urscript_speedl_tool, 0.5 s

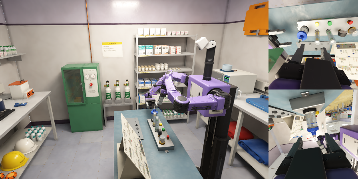R 167 650 1418, 12 16 -98, 99 1 12, 78. L 213 531 1252, -26 96 4, -14 0 -99, 60. Base. Camera 792, 0 32 95, 100 1 0

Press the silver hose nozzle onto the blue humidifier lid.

speedl(in_tool([-0.002, 0.001, -0.002, 0.00, 0.00, 0.00]), a=5) # right
rq_move(43) # right
speedl(in_tool([0.000, 0.000, 0.000, 0.00, 0.00, 0.00]), a=5) # left
rq_move(93) # left
set_base([0.000, 0.000, 0.000])
